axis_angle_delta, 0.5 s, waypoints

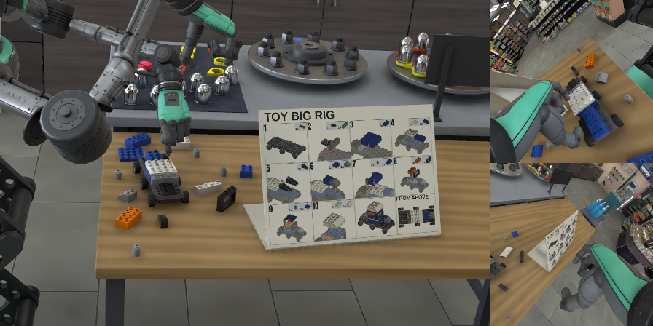R 500 -131 416, 0 0 -100, 96 29 0, 36, tips 15 12 112, 15 82 114, 6 43 74, -10 40 66, -21 39 59. L 439 176 86, 1 -5 -100, -10 99 -5, 39, tips 15 -9 115, 15 -84 117, 6 -43 74, -10 -40 66, -21 -39 59. Base. Camera 344 -1588 969, 14 88 -46, 99 -12 8

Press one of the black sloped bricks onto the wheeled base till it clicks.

right position: 0.0 0.0 0.0; gripper: 3.7; thumb: 0.0 0.0 0.0; index: 0.0 0.1 0.0; middle: 0.0 0.0 0.0; ring: 0.0 0.0 0.0; little: 0.0 0.0 0.0
left position: 0.2 -0.2 -2.4; rotation: 0.98 0.22 0.02 1.3; gripper: 3.9; thumb: 0.0 0.0 0.0; index: 0.0 0.0 0.0; middle: 0.0 0.0 0.0; ring: 0.0 0.0 0.0; little: 0.0 0.0 0.0
base: 0.0 0.0 0.0
